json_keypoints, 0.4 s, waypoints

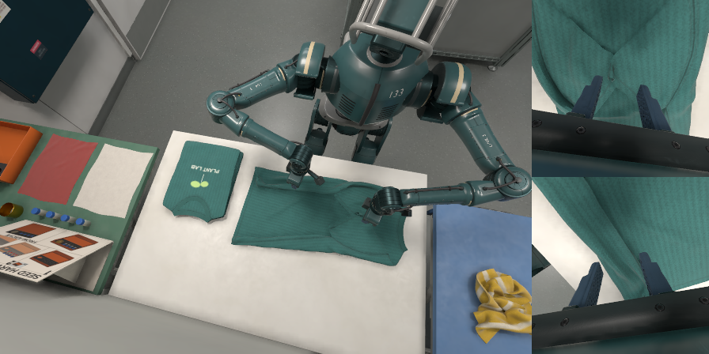R 348 -170 936, 1 0 -100, 98 -21 1, 50. L 410 117 907, 1 0 -100, 96 -28 1, 48. Base. Camera 699 -145 1886, -33 -15 -93, -26 96 -6
{"right": {"points": [347.0, -170.3, 1055.8, 313.5, -162.5, 935.6, 382.4, -177.1, 936.0]}, "left": {"points": [408.8, 116.4, 1026.6, 442.1, 107.5, 906.8, 377.2, 126.3, 906.4]}, "base": [0.0, 0.0, 0.000]}

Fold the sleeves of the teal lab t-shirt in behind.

{"right": {"points": [320.4, -129.9, 1052.4, 286.2, -128.9, 932.1, 356.5, -130.1, 932.7]}, "left": {"points": [401.1, 105.9, 974.8, 435.5, 106.3, 855.0, 367.9, 107.1, 854.7]}, "base": [-0.1, 0.0, 0.000]}
